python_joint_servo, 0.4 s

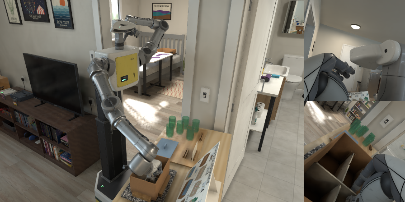R joints 59 40 -47 24 113 -91 -120, 687 -401 92, 11 16 -98, -24 96 13, 0, tips 17 41 134, 18 59 135, 7 48 68, -11 46 60. L joints 54 120 74 139 -43 71 -52, 53 91 679, 36 -80 -48, -88 -11 -47, 104, tips 9 10 133, 25 -112 135, 6 -113 135, -11 -113 131. Torso joints 922. Camera 1196 -1059 904, -57 71 -41, 78 63 0
right.servo_j([1.036, 0.700, -0.827, 0.411, 1.979, -1.582, -2.098])
right.gripper.move(0.000)
right.move_thumb(0.017, 0.041, 0.134)
right.move_index(0.018, 0.059, 0.135)
right.move_middle(0.007, 0.048, 0.068)
right.move_ring(-0.011, 0.046, 0.060)
left.servo_j([0.939, 2.094, 1.292, 2.421, -0.754, 1.245, -0.916])
left.gripper.move(0.104)
left.move_thumb(0.009, 0.010, 0.133)
left.move_index(0.025, -0.112, 0.135)
left.move_middle(0.006, -0.113, 0.135)
left.move_ring(-0.011, -0.113, 0.131)
torso.move(0.922)

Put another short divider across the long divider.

right.servo_j([1.020, 0.729, -0.836, 0.478, 1.998, -1.566, -2.066])
right.gripper.move(0.007)
right.move_thumb(0.016, 0.033, 0.134)
right.move_index(0.016, 0.066, 0.135)
right.move_middle(0.007, 0.047, 0.077)
right.move_ring(-0.011, 0.043, 0.070)
left.servo_j([0.940, 2.095, 1.293, 2.421, -0.753, 1.245, -0.915])
